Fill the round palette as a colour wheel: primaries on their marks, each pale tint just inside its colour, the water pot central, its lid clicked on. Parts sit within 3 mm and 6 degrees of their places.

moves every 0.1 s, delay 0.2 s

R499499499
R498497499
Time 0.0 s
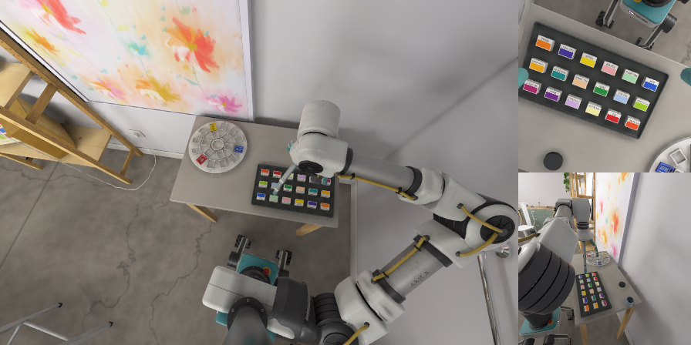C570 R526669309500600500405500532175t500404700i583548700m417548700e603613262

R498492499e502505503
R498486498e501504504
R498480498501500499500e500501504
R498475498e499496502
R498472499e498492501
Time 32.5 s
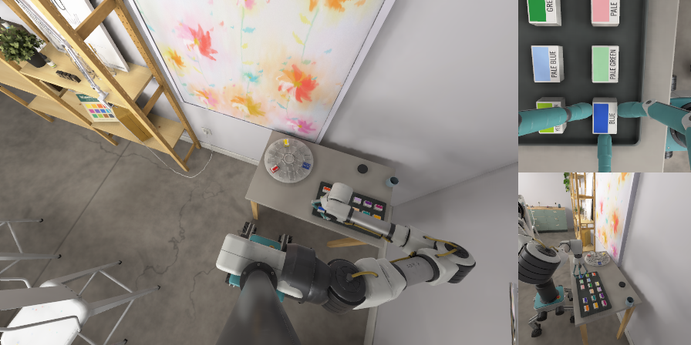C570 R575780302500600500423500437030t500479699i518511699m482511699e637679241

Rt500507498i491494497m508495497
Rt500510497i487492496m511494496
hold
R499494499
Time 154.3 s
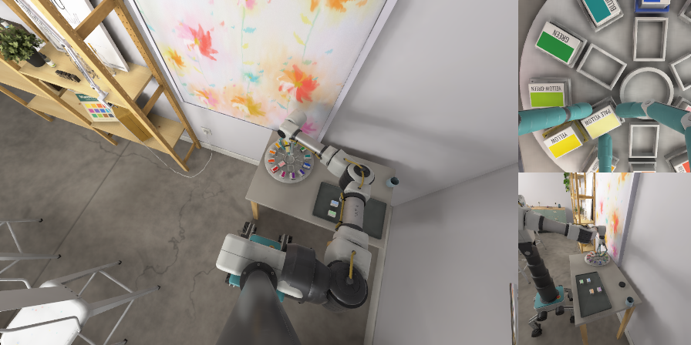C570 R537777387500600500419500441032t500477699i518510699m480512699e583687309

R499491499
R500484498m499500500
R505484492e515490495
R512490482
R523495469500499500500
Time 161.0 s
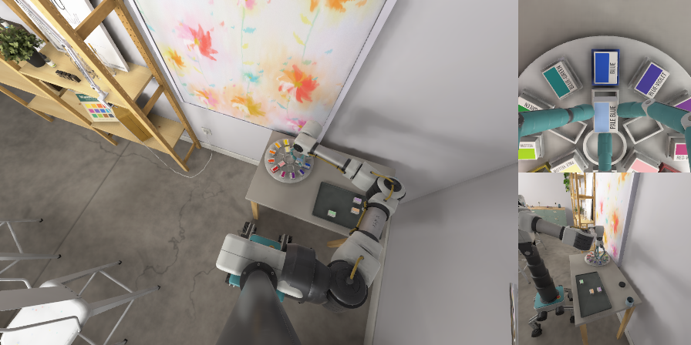C570 R550772369500600500419500441026t500481699i518510699m484509699e605685296

R499510499
R499508499
R499506499
hold
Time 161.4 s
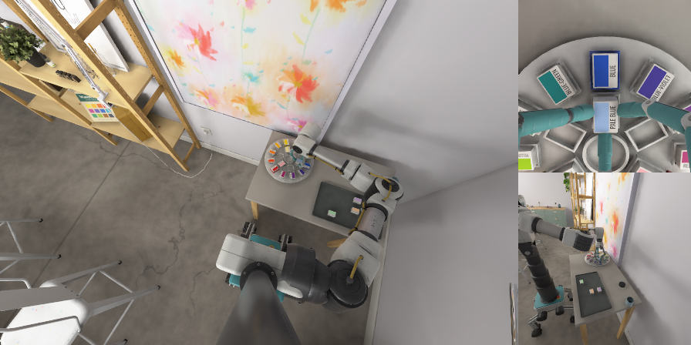C570 R551776368500600500418500443026t500481699i518510699m484509699e604687295

hold
hold
R499500499t500505499i494495498m506497498
Rt500501500i500500501m500500501
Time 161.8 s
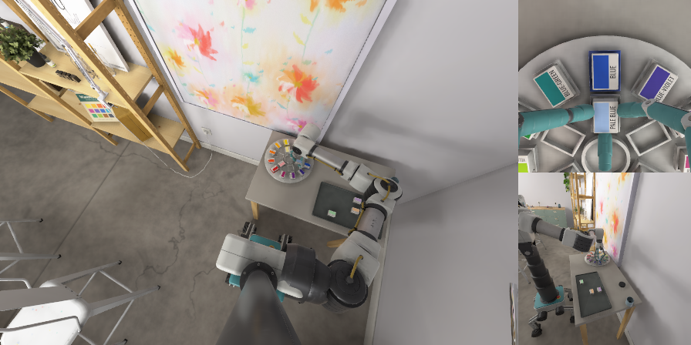C570 R551777369500600500418500442026t500481699i518510699m484509699e604688295

Rt500499500i501500500m499500500
Rt500498500i501501500m499501500
Ri502501499m498501499
Rt500498500
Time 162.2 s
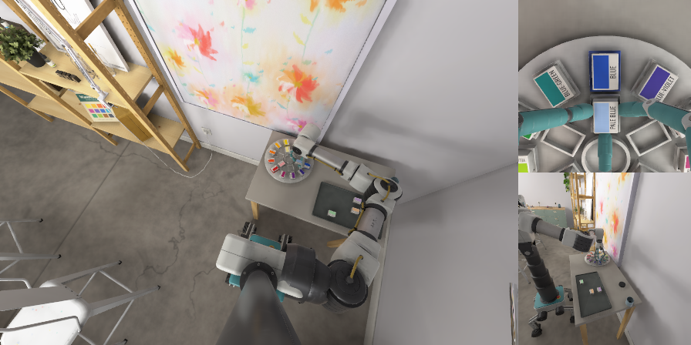C570 R551778369500600500418500443029t500480699i519511699m483510699e604688295

Ri501500500
hold
R499494500t500499500m498501500
R499486500e503491502
R503482496t500499500
R509486489m499500500
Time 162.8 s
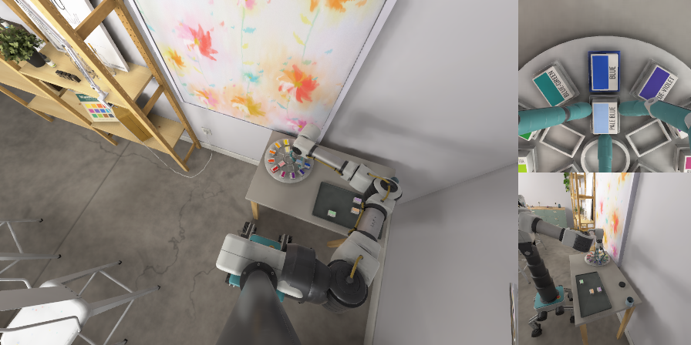C570 R551777368500600500418500442033t500477699i521512699m481512699e604688295

R520491478500499500500m499500501
R532495467
R541497459
R544498455499498500500
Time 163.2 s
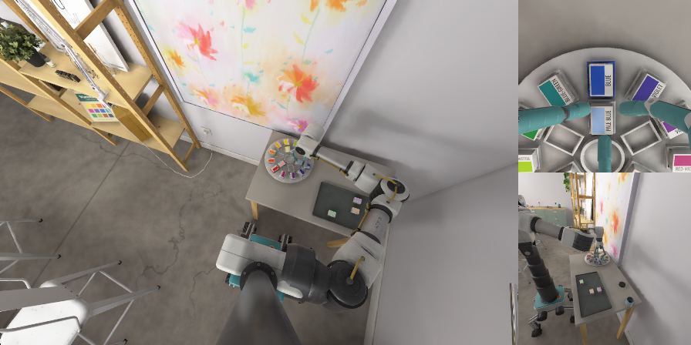C570 R554772365500600500418501442035t500476699i521512699m479512699e609684292

R544499455
R544499455
R544499455500499500500e532487448
R544499454
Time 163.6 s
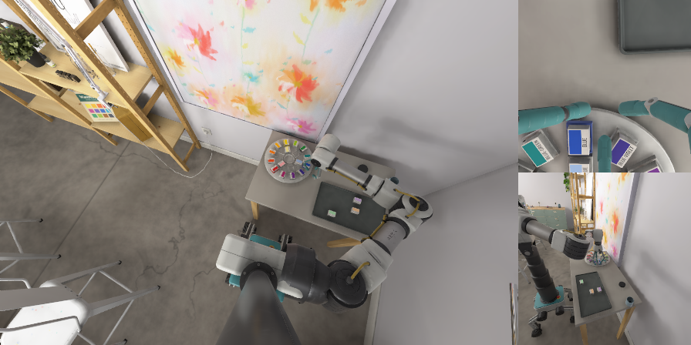C570 R570772350500600500419500441036t500476699i521512699m478512700e622682277

R544499455500499500500
R544499455499498500500
R544499455
R544499455
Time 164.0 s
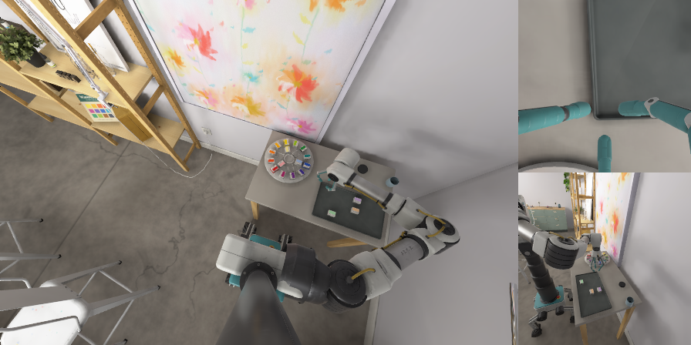C570 R586772334500600501420501440036t500476699i521512699m478512700e633678257

R545499454500499500500
R544500454
R542501457500498500500
R538502461
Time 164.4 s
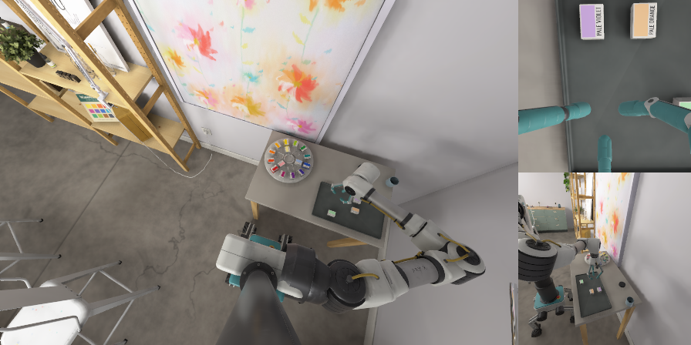C570 R602772317500600500421500438036t500476699i521512699m478512700e638673237

R530504469
R521505478
R511504488
R504502494499500499500
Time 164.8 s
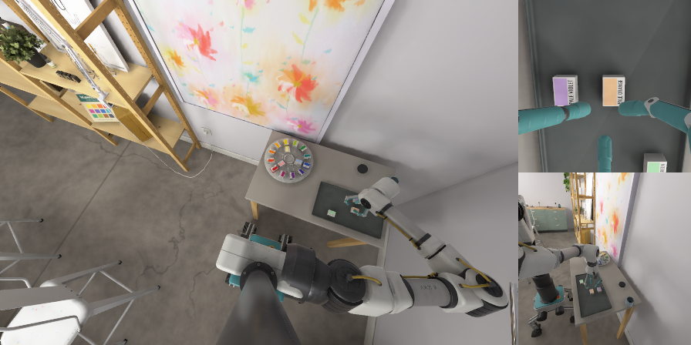C570 R617773303499600501422500437036t500476699i521512699m478512700e639668220

hold
hold
hold
hold
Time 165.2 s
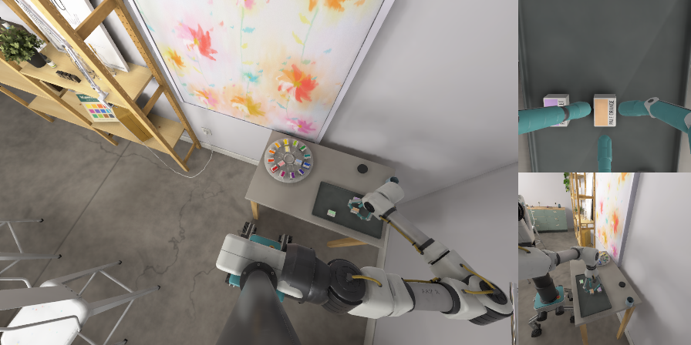C570 R620775300500600500422500437036t500476699i521512699m478512700e639667217

hold
R499498501
hold
hold
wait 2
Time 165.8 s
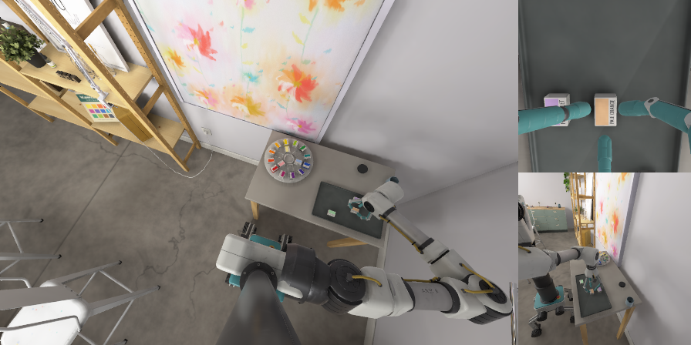C570 R620775301500600500422500437036t500476699i521512699m478512700e639667218

R497503499
R497507498
R497509498
R498509499
R498507500
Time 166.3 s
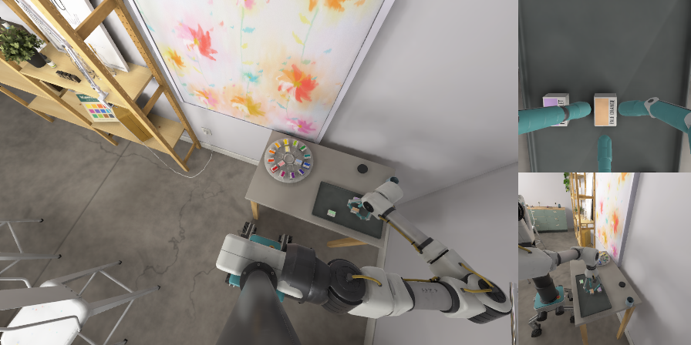C570 R619776300500600500422500437036t500476699i521512699m478512700e639668218

R499505499
R499502499
hold
hold
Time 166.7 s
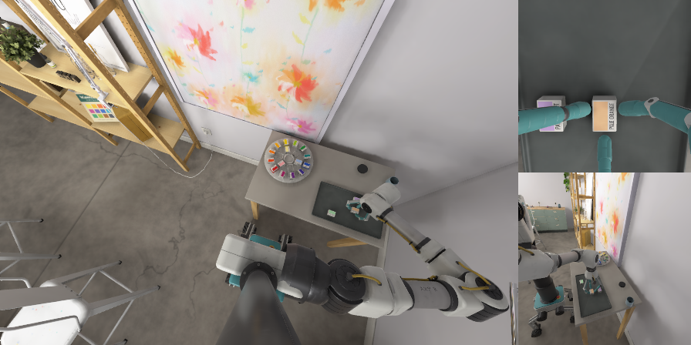C570 R619779300500600500422500437036t500476699i521512699m478512700e639669219

Rt500502501i498499501m503498500
Rt500504501i496498501m505497500
Rt500505500i496498500m505497500
Rt500505500i495497500m505497500
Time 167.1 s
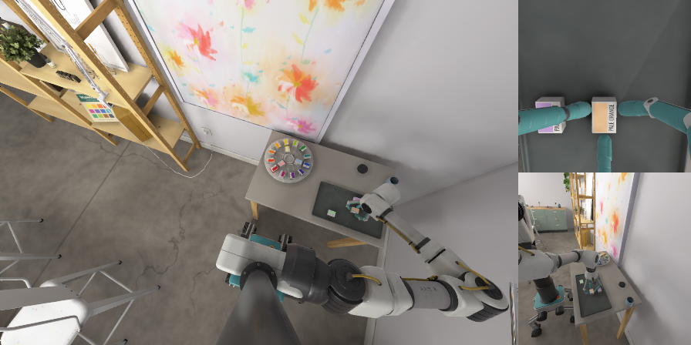C570 R619780300500600500422500437033t500477700i520511700m480511700e639669219

Rt500505498i494496498m505497498
Rt500508497i489493496m510494496
R499498500t500511496i485491494m514492494
R499491500
R498483500
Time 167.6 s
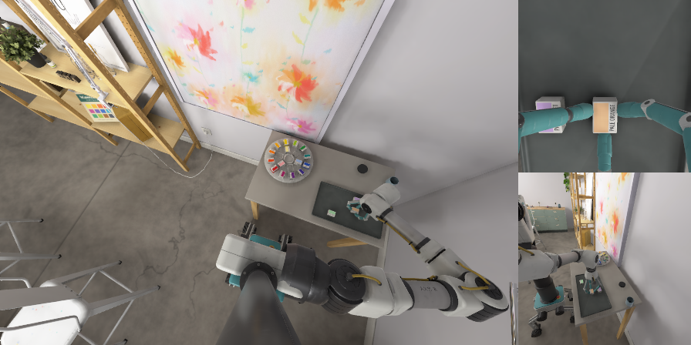C570 R619780300500600500422500437027t500480699i517510700m483509699e639669219

R495478502500505500500
R490479506500510500500i486491495
R484483512500516500500
R479488517500520500500e501501517
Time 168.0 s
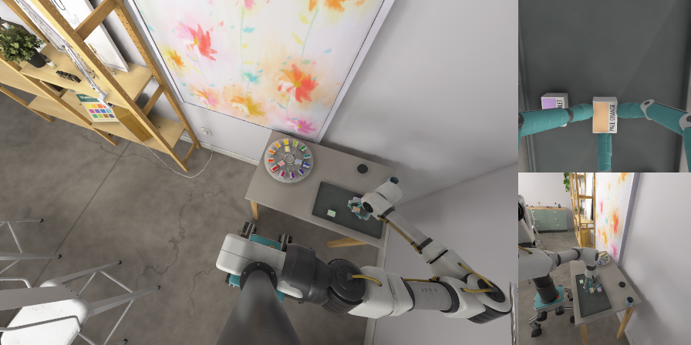C570 R619775301500600500421500438025t500481699i517510700m484509699e639667218

R476492519500522500500
R475494520500523500500
R474495519500523500500
R475496519500523500500
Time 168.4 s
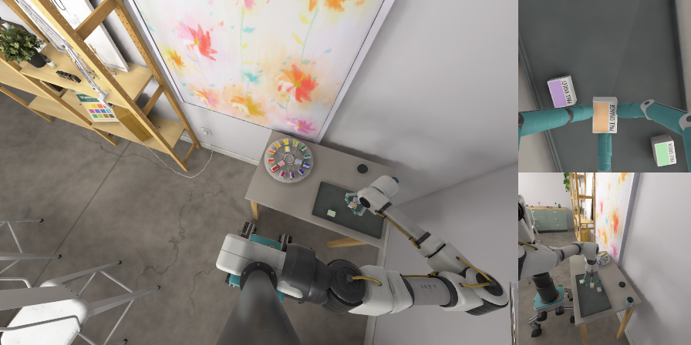C570 R613771306500600500409500458025t500481699i517510700m484509699e639668223

R475497520500523500500i487490495m512494496
R475498520500523500500
R474498520500523500500
R474498519500523500500
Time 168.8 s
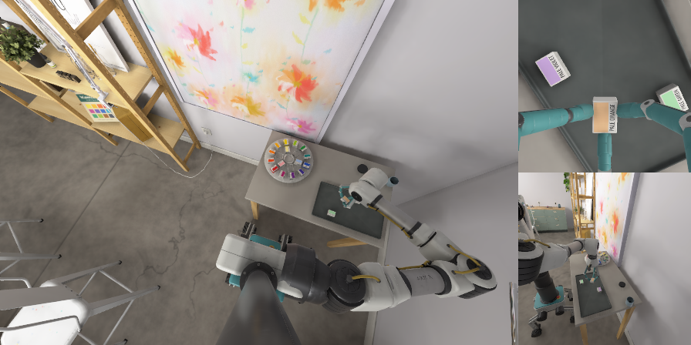C570 R604770313500600500401500486025t500481699i517510700m484509699e639671233

R475498519500523500500
R475499520501523500500
R475499520500523500500
R475499519500523500500e492507526
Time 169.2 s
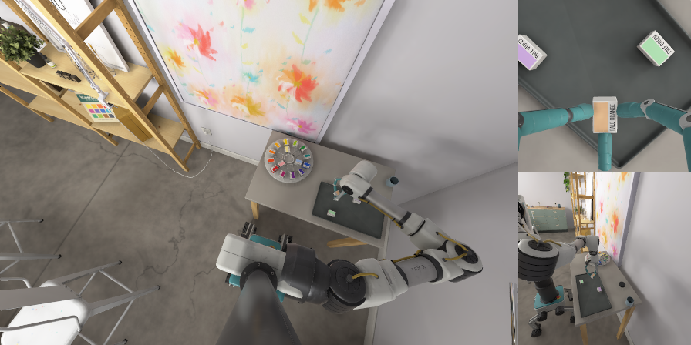C570 R595769321500600500401500515026t500481699i517510700m484509699e637675242

R474499519500523500500
R475499520501523499500
R475499520501523500500
R475498520500523500500
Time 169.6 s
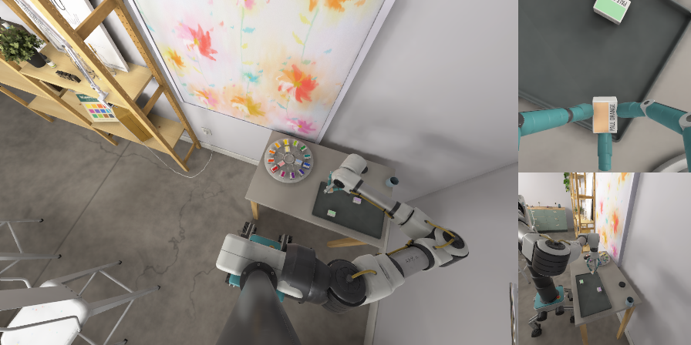C570 R586769328500600500410500543026t500481699i517510700m484509699e634679252

R475498519500523500500
R474499519500522500500
R474499519500522500500
R475499520500523500500
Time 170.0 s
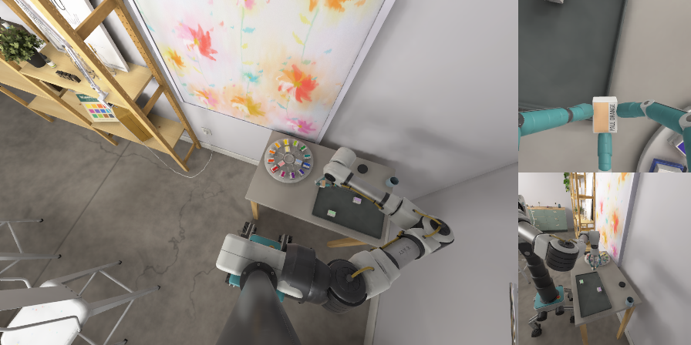C570 R578769336500600500426500567026t500481699i517510700m484509699e630682262

R475498520501523500500
R475499520501523500500i486490494m511493496
R475499519501523500500e484506523
R475499519500523500500
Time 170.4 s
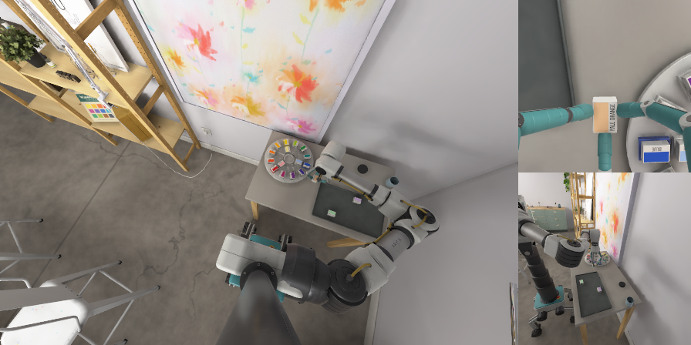C570 R569769343500600500448500586026t500481699i517510700m484509699e624686271

R475498520500523500500
R474498520500523500500
R474499519501523500500
R475499519501523499500
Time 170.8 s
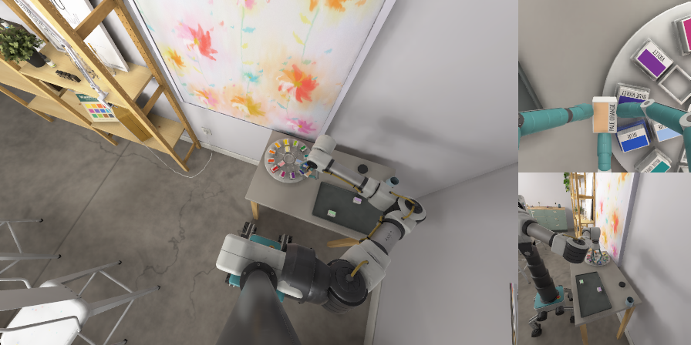C570 R560769350500600500475500597025t500481699i517510699m484509699e618689279

R475499519501523500500
R475498520500523500500
R475499520500523500500
R475499520500522500500
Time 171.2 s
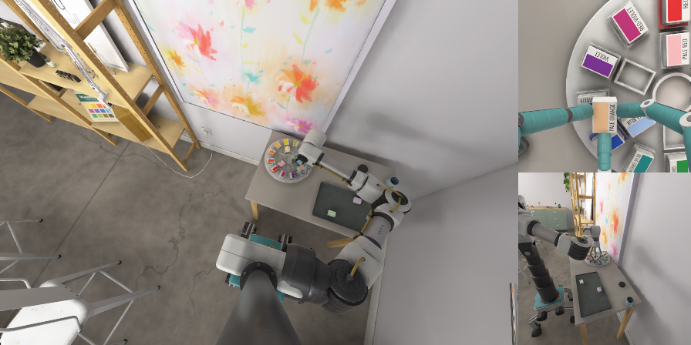C570 R552769358500600500504500600025t500481699i517510699m484509699e610692287

R475500519501522500500
R475499519501523500500e476503517
R475500519501523500500
R475499520501523500500
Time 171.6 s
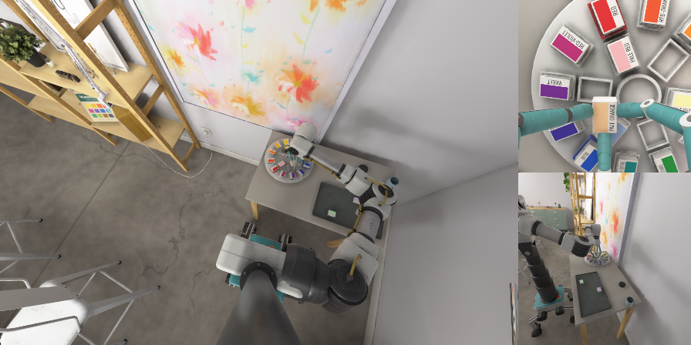C570 R543769365500600500533500595025t500481699i517510699m484509699e601695294

R475501519500523500500
R475501519500523499500
R477502518500522499500
R479502516501521500500
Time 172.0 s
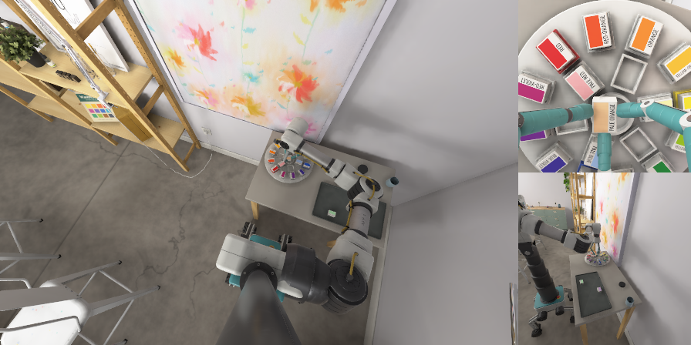C570 R535770372500600500559500581025t500481699i517510699m484509699e592696300

R485503511501517500500
R490503506501512500500
hold
hold
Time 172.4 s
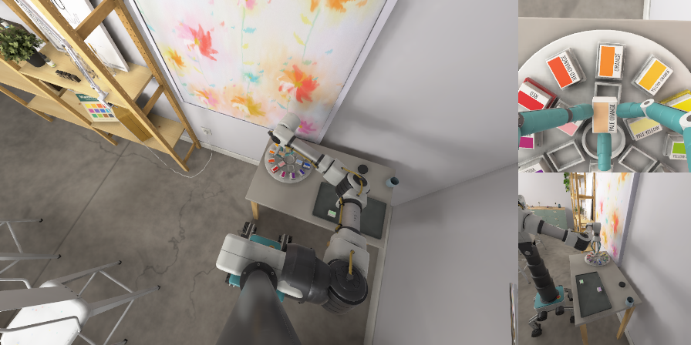C570 R528771378500600500578500563025t500481699i517510699m484509699e583698304

R499499500
hold
hold
R498504500
R498509500i486489494m512494496
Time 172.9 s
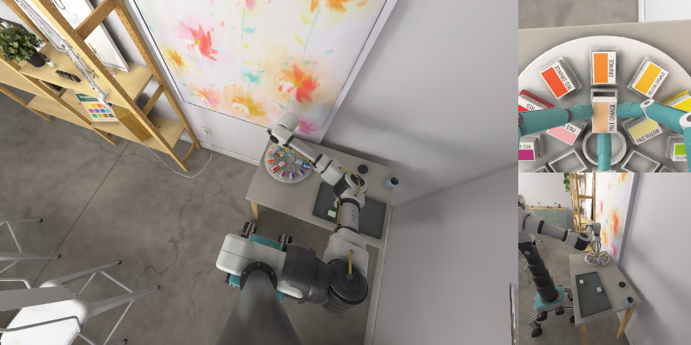C570 R527772379500600500581500559025t500481699i517510699m484509699e581699305

R498512499
R499510499
R499508499
R499505500
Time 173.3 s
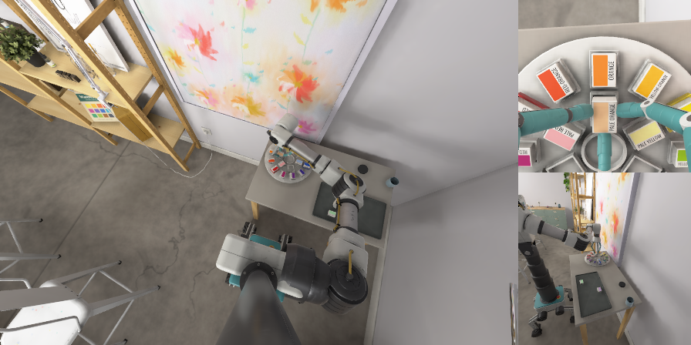C570 R527775379500600500581500559025t500481699i517510699m484509699e580700304

R499503500
hold
hold
R499499499
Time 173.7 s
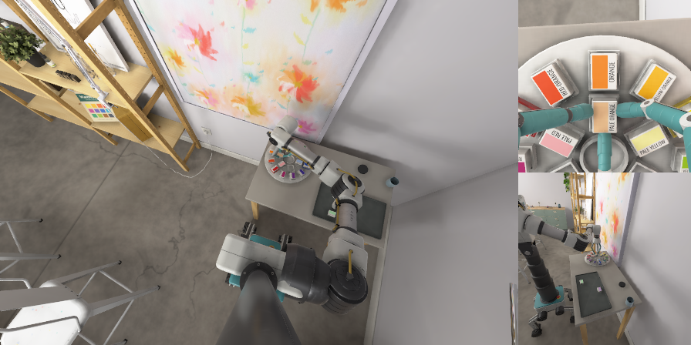C570 R527778379500600500581500559025t500480699i517510699m484509699e580701304

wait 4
R499500498
hold
hold
hold
